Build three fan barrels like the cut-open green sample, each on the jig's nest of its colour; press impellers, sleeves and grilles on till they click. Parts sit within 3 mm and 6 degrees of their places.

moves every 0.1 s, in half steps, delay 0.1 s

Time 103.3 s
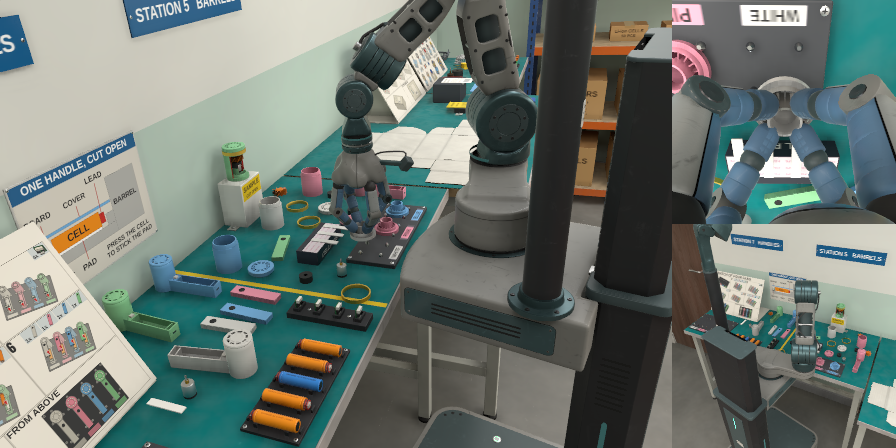C526 R508628507500600500409500458020t500481656i520500656m500520657r481500656e558511506

R517524501
R504508502
hold
hold
R497506500
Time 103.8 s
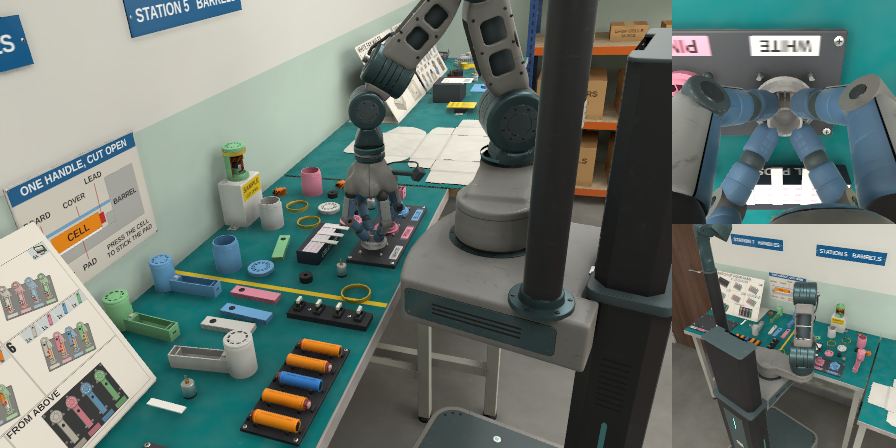C526 R512633507500600500409500459020t500481656i520500656m500520657r481500656e559513505

R497514500
R497516500
R500514500
R501512499
R500510500
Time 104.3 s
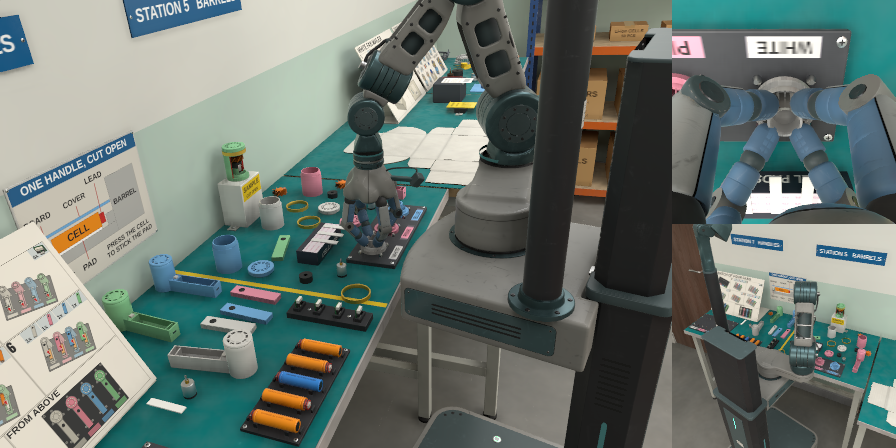C526 R512636507500600500409500459020t500481656i520500656m500520657r481500656e556513506

hold
hold
R500504500t500512494i480501489m500478488r520501489
Rt500504499i493500497m500492497r507500497
Rt500499500i501500500m500501500r499500500
R500502500t500497500i503500500m500503500r497500500
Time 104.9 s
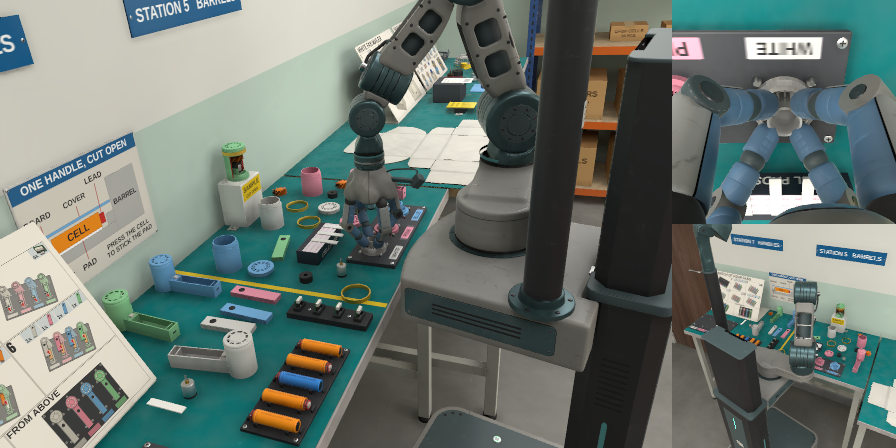C526 R512636507499600500409499459020t500481656i520500656m500520657r481500656e555514506

Rt500495500i505500500m500505500r495500500
R500498500t500492500i508500500m500508499r492500500
R497484497t500493501m500507500r493500501
R492468488t500499501i500500501m500501500r499500501
R476462465
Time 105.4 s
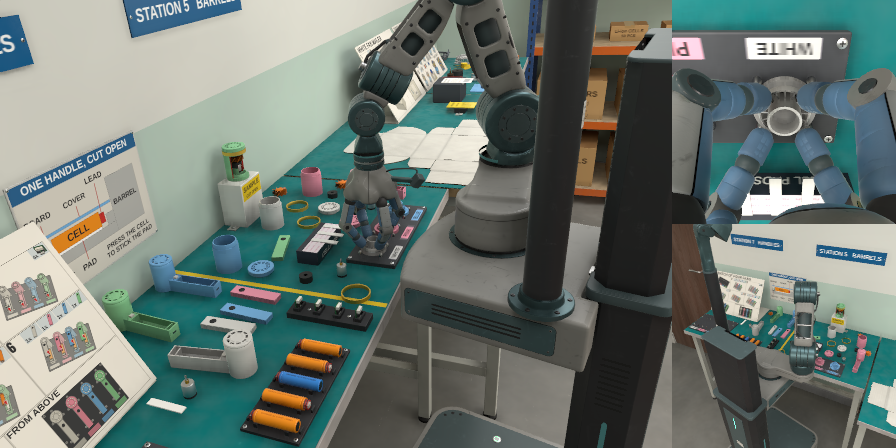C526 R511635507500600500409500459036t500473656i528500657m500528657r473500657e556513506

R456468443
R441478429i499500500r501500500
R438486429499500499500
R449494444
R462498461
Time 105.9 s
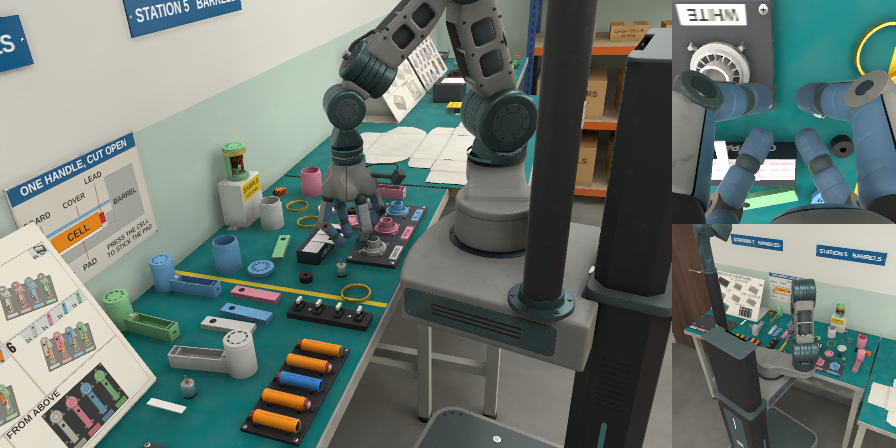C526 R500628493500600500409500459033t500474657i526500657m500526657r474500657e551513503

R480500481
R493500493
hold
hold
R500518500
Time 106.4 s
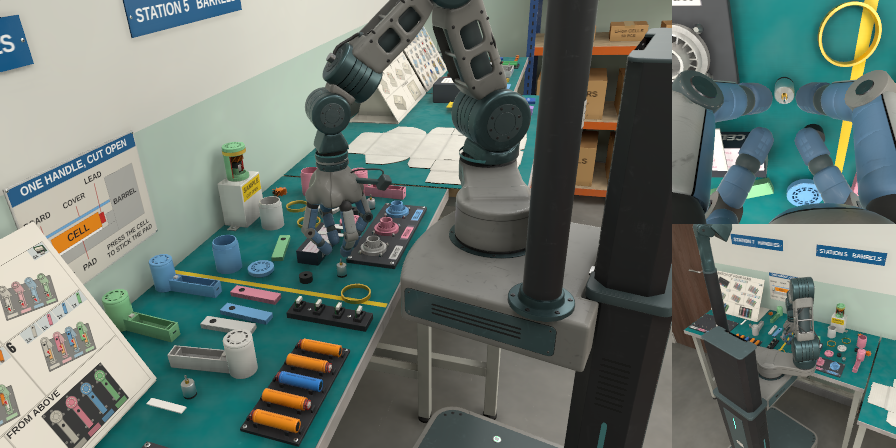C526 R495628488500600500409500459033t500474657i526500657m500526657r474500657e546514501

R500536500e481514491
R499544501
R500542500
R500534500
R500524500t500505500i495500500m500495500r506500500
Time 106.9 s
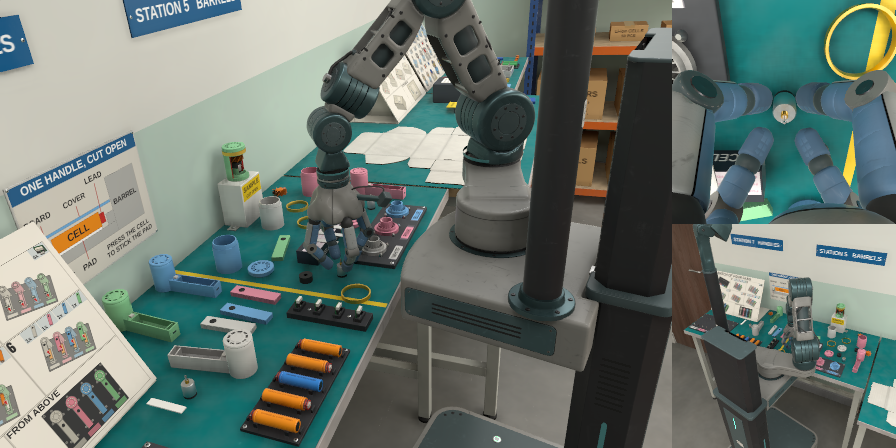C526 R495636488500600500409500459033t500474657i526500657m500526657r474500657e541517499

R500514500t500502500i498500499m500498500r503500499
R500506500t500507497i488500495m500489496r512500495
R500502500t500504500i496500500m500496500r505500500
Rm500497501r502500501
Ri506500502m500500502r495500502
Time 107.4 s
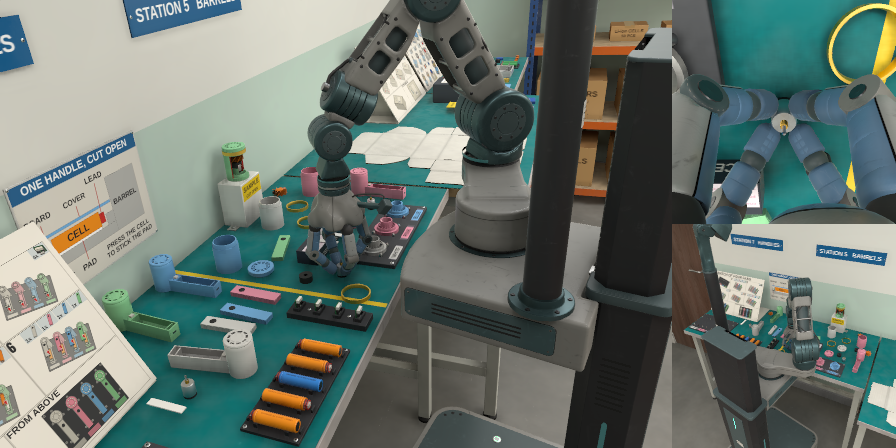C526 R495640488500600500409500459019t500481656i519500655m500519655r482500655e538518499

Rt500503501i505500501m500498501
Rt500502499i496500499m500497499r504500499
Rt500509495i483500493m500486493r517500493
Rt500515490i472500485m500476485r527500485
Rt500517490i474500484m500473483r526500484
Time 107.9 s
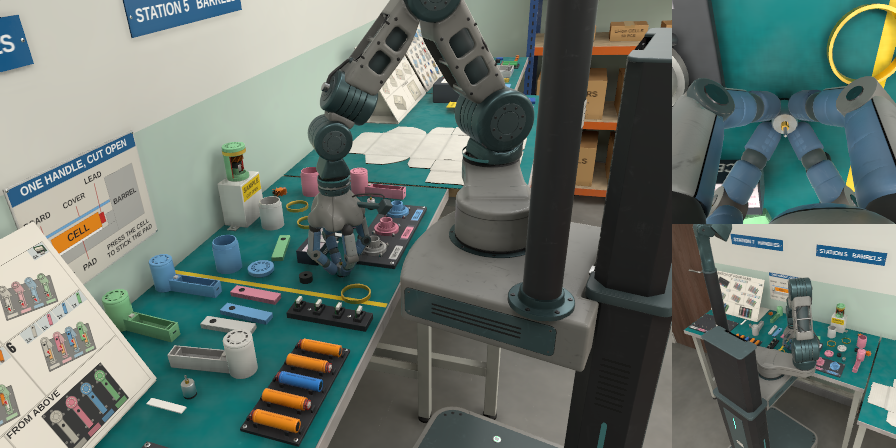C526 R495640488500600500409500459016t500483657i518500656m500518657r483500656e538518499

Ri475500485
Rt500515492
Rm500475484
R501496501
R504482504
R514466512
R530454533
